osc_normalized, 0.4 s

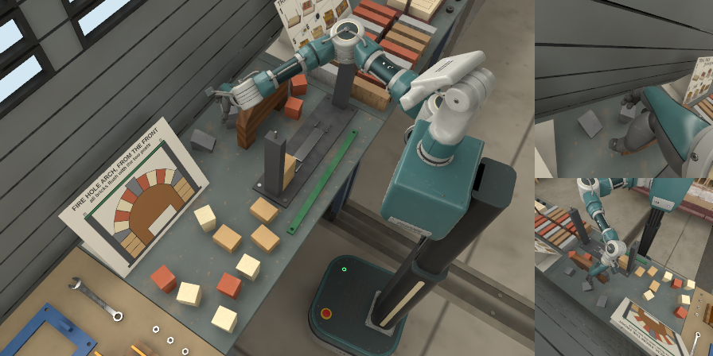R 690 -122 215, 26 18 -95, 58 -82 1, 71, tips 15 4 125, 24 89 126, 6 90 126, -10 40 66, -22 39 60. Base. Camera 151 671 1369, 22 -46 -86, -90 -43 1

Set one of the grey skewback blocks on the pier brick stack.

[0.229, 0.122, -0.431, 0.048, -0.091, -0.402, -0.47, 0.000, 0.000, 0.000, 0.000, 0.000, 0.000, 0.000, 0.000, 0.000, 0.000, 0.000, 0.000, 0.000, 0.000, 0.000, 0.000, 0.000, 0.000]
